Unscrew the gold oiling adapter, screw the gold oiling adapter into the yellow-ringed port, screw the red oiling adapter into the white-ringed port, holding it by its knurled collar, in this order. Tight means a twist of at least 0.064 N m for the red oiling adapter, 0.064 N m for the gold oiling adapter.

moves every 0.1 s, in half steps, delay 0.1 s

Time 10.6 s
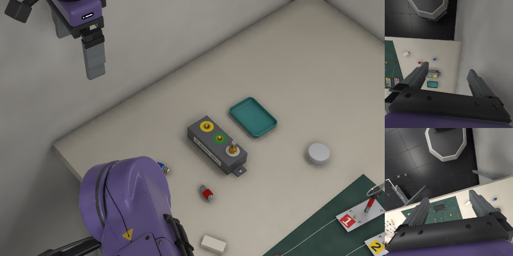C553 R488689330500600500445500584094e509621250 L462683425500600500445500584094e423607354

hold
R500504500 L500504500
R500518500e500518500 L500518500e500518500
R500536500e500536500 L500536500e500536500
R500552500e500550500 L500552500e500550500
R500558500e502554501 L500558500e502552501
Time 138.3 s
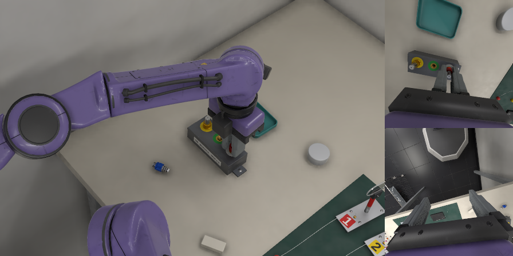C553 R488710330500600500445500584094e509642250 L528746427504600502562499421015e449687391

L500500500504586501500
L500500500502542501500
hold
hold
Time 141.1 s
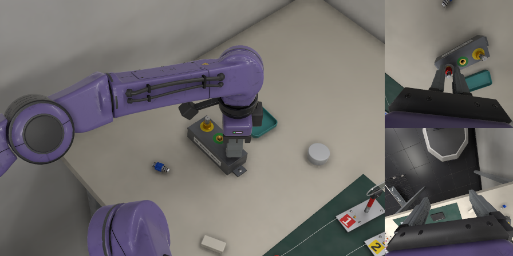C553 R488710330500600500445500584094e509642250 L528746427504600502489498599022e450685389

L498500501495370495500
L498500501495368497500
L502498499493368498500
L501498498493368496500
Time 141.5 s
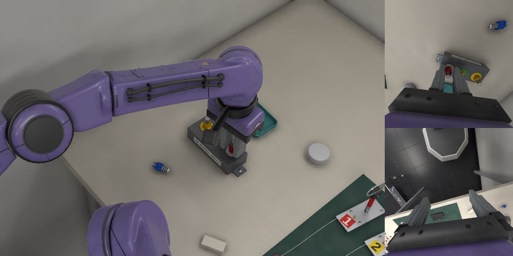C553 R488710330500600500445500584094e509642250 L528746427505600503419502559022e450683389

L500500500495370495500
L498500501495370495500
L500500500493370496500
L500500500493368496500
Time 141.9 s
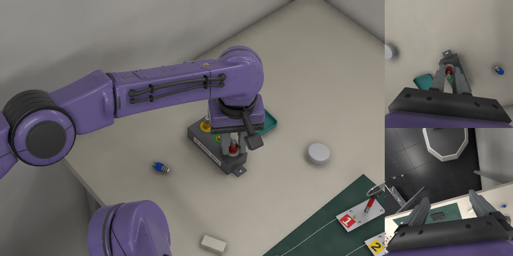C553 R488710330500600500445500584094e509642250 L528746427505600503402505479022e450682388

L500500500493368498500
L500500500495376497500
L500500500498416499500
L500498500498460499500
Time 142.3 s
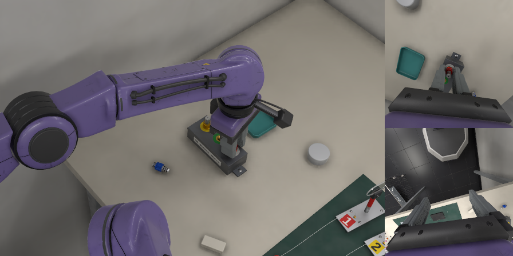C553 R488710330500600500445500584094e509642250 L528746427504600502449504414022e451683387

hold
L500500500
hold
L500500500500500500489
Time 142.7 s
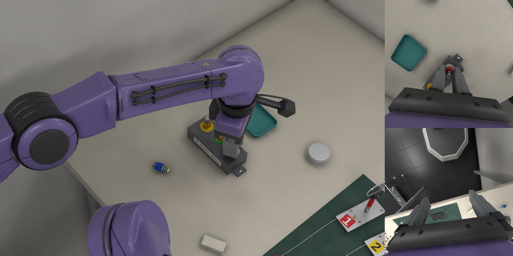C553 R488710330500600500445500584094e509642250 L528746427505600502465504406022e451683387

hold
hold
hold
L500500500502508499500
L500500500504546501495
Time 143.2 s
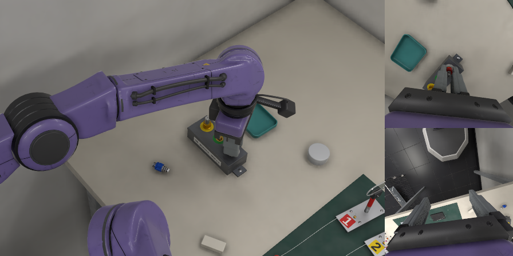C553 R488710330500600500445500584094e509642250 L528746427505600502465503406015e451683387

L500500500505590503500
L500500500507620502500
L500500500507630502500
L500500500507632502500e494504510
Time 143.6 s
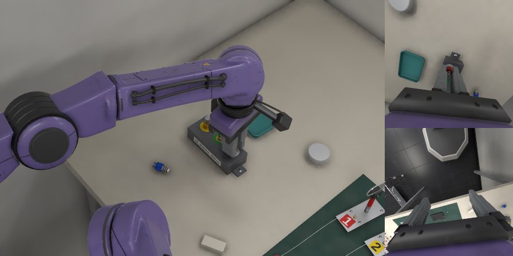C553 R488710330500600500445500584094e509642250 L528746427504600502428505431015e451683387

L500500500507632504500
L500500500505630503500
L500500500505630503500
L500500500505630503500
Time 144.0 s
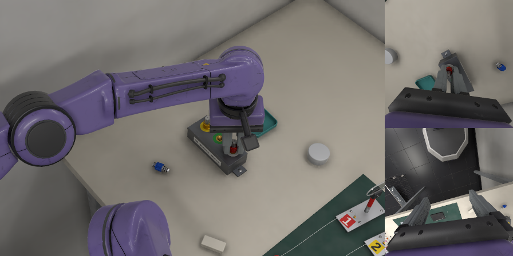C553 R488710330500600500445500584094e509642250 L528746427504600503400504508015e450684389

L500500500507632502500
L500500500507632504500
L500500500507632504500
L500500500507630504500
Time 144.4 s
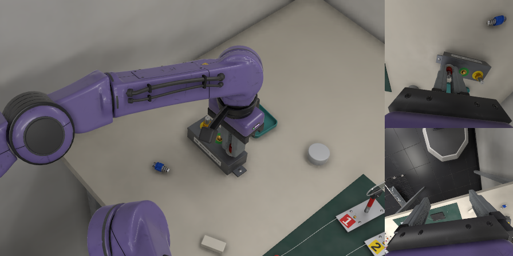C553 R488710330500600500445500584094e509642250 L528746427505600502439501579015e450684389

L500500500505630503500
L498500501507632504500
L498500501507632504500
L498500501507632504500
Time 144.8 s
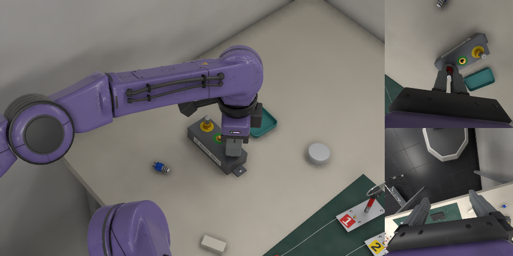C553 R488710330500600500445500584094e509642250 L528746427505600502517497598015e450685390

L500500500507630502500
L500500500507630502500
L500500500507632502500
L500500500507632502500
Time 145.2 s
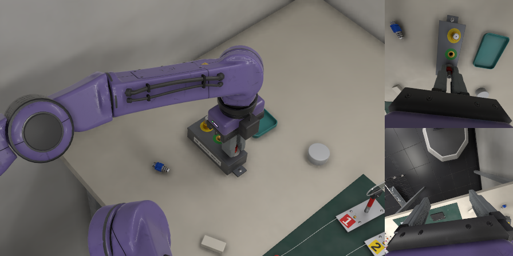C553 R488710330500600500445500584094e509642250 L528746427505600502585495553015e450685390

L500500500507632502500
L500500500507630502500e496504507
L500500500507630502500
L500500500507630502500
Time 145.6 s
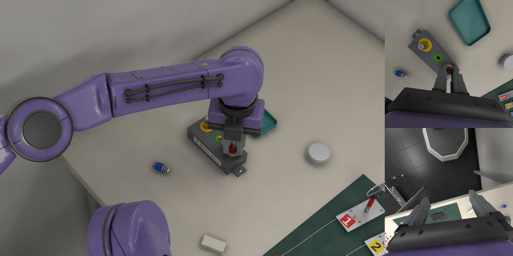C553 R488710330500600500445500584094e509642250 L528746427504600502596497472015e449686391

L500500500505632503500
L500500500505632503500
L500500500505624503500
L500500500505584503500
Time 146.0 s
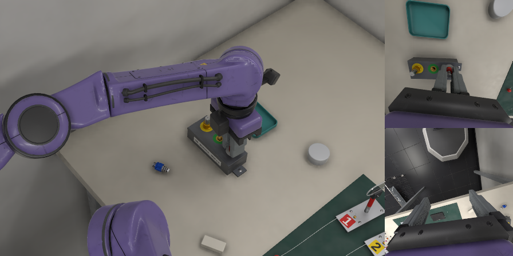C553 R488710330500600500445500584094e509642250 L528746427505600502544500410015e449686391

L500500500502542501500
hold
hold
hold
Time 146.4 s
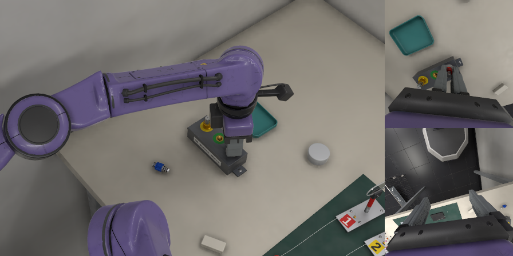C553 R488710330500600500445500584094e509642250 L528746427505600502507502400015e449687391

L500500500502498499510
L500500500502498499507
hold
L500498500
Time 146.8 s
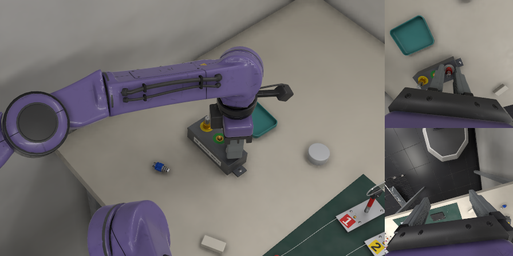C553 R488710330500600500445500584094e509642250 L528747427505600503508502400022e448686392

L500498500500494500500
L500498500498454499500
L500500500495410497500
L500500500493380498500
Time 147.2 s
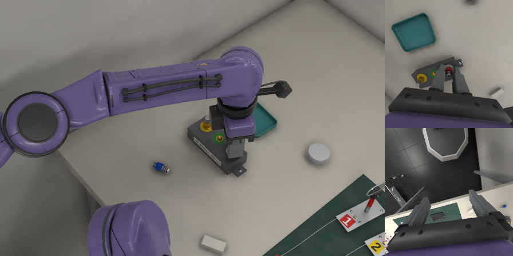C553 R488710330500600500445500584094e509642250 L528746427505600503524501403022e448686392

L500500500493372498500
L500500500493370498500
L500500500495368497500
L499500498495368497500e495498503
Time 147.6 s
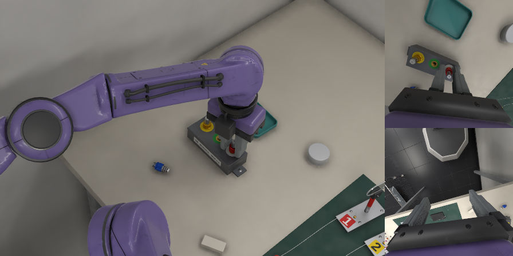C553 R488710330500600500445500584094e509642250 L528746427504600502587497451022e450686390

L499500498495368497500
L498500501495368495500
L498500501495368495500
L498500501493370496500
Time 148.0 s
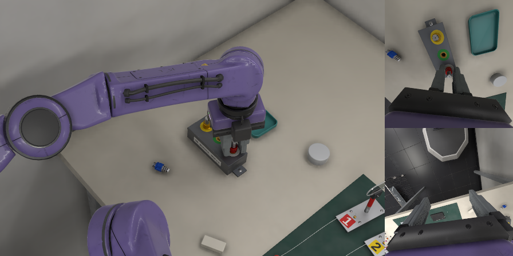C553 R488710330500600500445500584094e509642250 L528747427505600503595495532022e449686391

L500498500493370498500
L500498500493370498500
L500500500493368498500
L500500500495368495500
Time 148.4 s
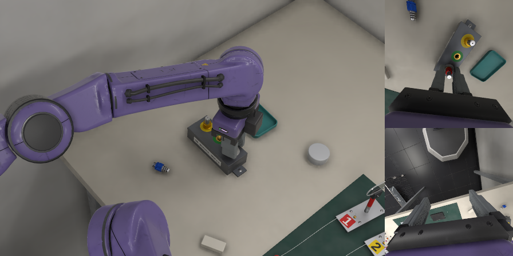C553 R488710330500600500445500584094e509642250 L528746427504600503540496592022e450685390

L500500500495368495500
L500498500493370498500
L500500500493370498500
L499500498493370498500
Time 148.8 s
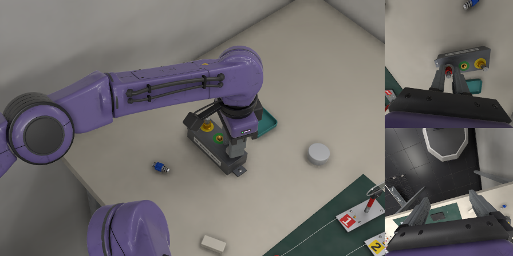C553 R488710330500600500445500584094e509642250 L528746427504600503459500591022e450684389

L499500498495368495500
L498498501495368495500
L498498501495368495500
L500500500493370496500
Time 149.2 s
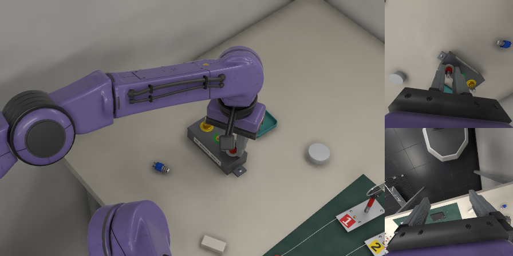C553 R488710330500600500445500584094e509642250 L528746427505600503405504530022e450683389

L502500499493370496500
L502500499493370498500
L500500500493368498500
L500502500495368497500
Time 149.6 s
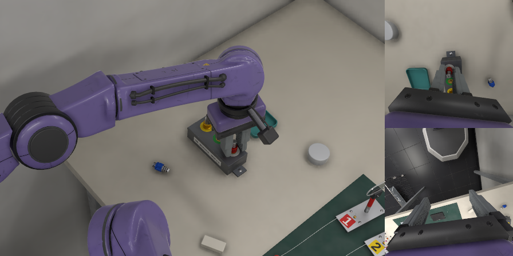C553 R488710330500600500445500584094e509642250 L528746427504600502414505450022e451683387

L500500500495376497500
L499500498497416497500
L500500500498460499500
hold
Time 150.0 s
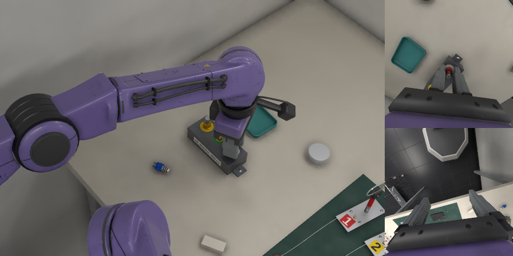C553 R488710330500600500445500584094e509642250 L528747427504600503464504407022e452683387

L500500500500498500500
hold
hold
hold
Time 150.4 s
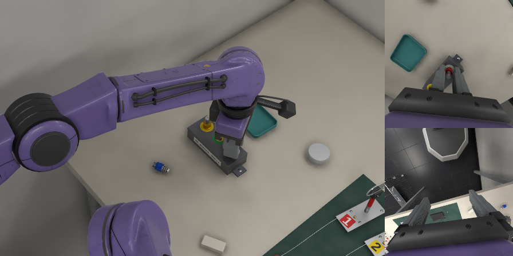C553 R488710330500600500445500584094e509642250 L528747427504600503466504406022e452683387

L500498500500502500489
hold
L500500500500500500500
hold
L500500500500508500495
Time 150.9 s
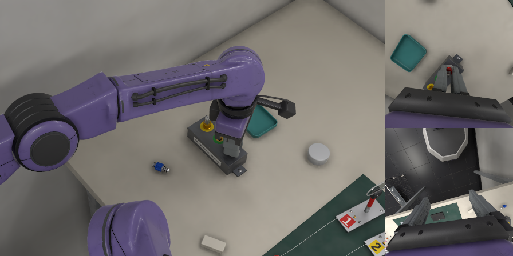C553 R488710330500600500445500584094e509642250 L528747427504600502466504406015e452683387

L500500500502546501504e493500506
L500500500504590501500
L500500500507620502500
L500500500507630502500
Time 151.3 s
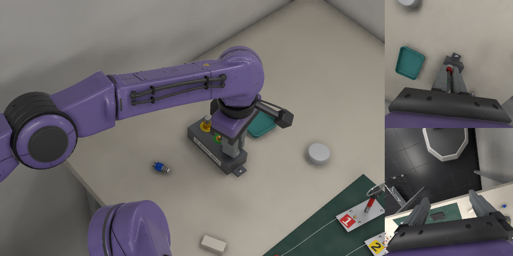C553 R488710330500600500445500584094e509642250 L528747427505600502435505424015e451683388

L500500500507630504500
L500500500507630502500
L500500500507632502500
L500500500505632503500
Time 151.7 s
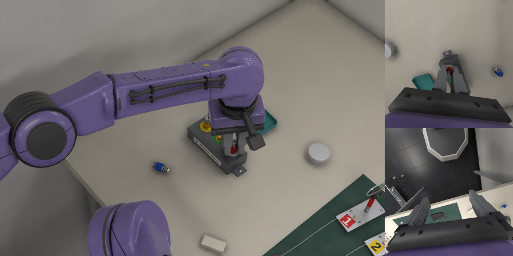C553 R488710330500600500445500584094e509642250 L528747427505600503400505497015e451683388

L500500500505632505500
L500500500505630505500
L500500500507630502500
L500500500507630502500
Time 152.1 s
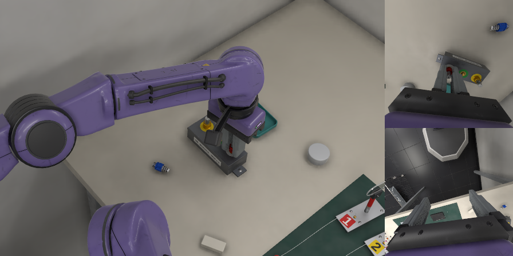C553 R488710330500600500445500584094e509642250 L528747427504600502431501572015e451685389

L500500500507632502500
L500500500507632504500
L500500500507632504500
L500500500507632504500
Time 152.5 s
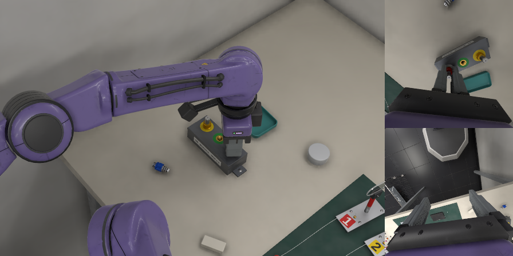C553 R488710330500600500445500584094e509642250 L528747427505600502507497600015e450684390

L500500500507632504500
L500500500507630504500
L500500500507630502500
L500500500507632502500e496504507
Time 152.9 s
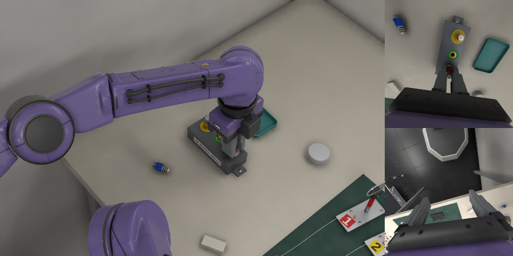C553 R488710330500600500445500584094e509642250 L528747427504600502579496562015e450685390

L500500500507632502500
L500500500507632502500
L500500500507630502500
L500500500507630502500
